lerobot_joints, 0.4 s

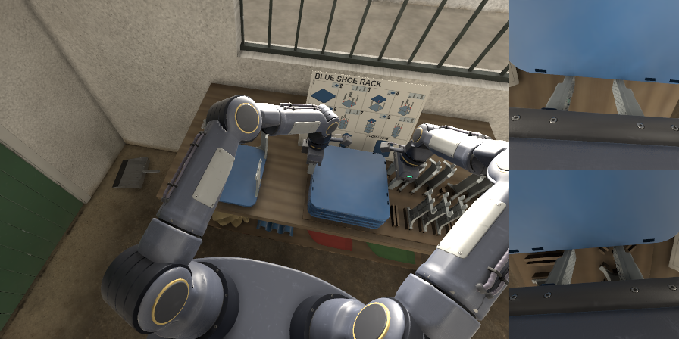R joints 23 59 9 67 -31 52 -90, 576 -351 94, 0 4 -100, 100 0 0, 50. L joints -15 82 21 53 -44 62 -44, 576 -76 95, 0 -4 -100, -100 0 0, 50. Torso joints 574. Base. Camera 44 13 834, 53 12 -84, 22 -98 0
{"right_j1.pos": 23.1, "right_j2.pos": 59.0, "right_j3.pos": 8.8, "right_j4.pos": 67.3, "right_j5.pos": -31.3, "right_j6.pos": 52.4, "right_j7.pos": -89.8, "right_grip.pos": 46, "left_j1.pos": -14.9, "left_j2.pos": 81.7, "left_j3.pos": 21.1, "left_j4.pos": 52.7, "left_j5.pos": -44.1, "left_j6.pos": 61.6, "left_j7.pos": -43.7, "left_grip.pos": 46, "t1.pos": 574.0, "forward.pos": 0.0, "left.pos": 0.0, "turn_left.pos": 0.0}

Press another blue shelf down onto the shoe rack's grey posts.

{"right_j1.pos": 15.2, "right_j2.pos": 53.4, "right_j3.pos": 9.4, "right_j4.pos": 74.2, "right_j5.pos": -30.3, "right_j6.pos": 54.1, "right_j7.pos": -81.6, "right_grip.pos": 46, "left_j1.pos": -8.1, "left_j2.pos": 69.9, "left_j3.pos": 23.3, "left_j4.pos": 65.2, "left_j5.pos": -44.5, "left_j6.pos": 61.2, "left_j7.pos": -45.2, "left_grip.pos": 46, "t1.pos": 573.6, "forward.pos": 0.0, "left.pos": 0.0, "turn_left.pos": 0.0}
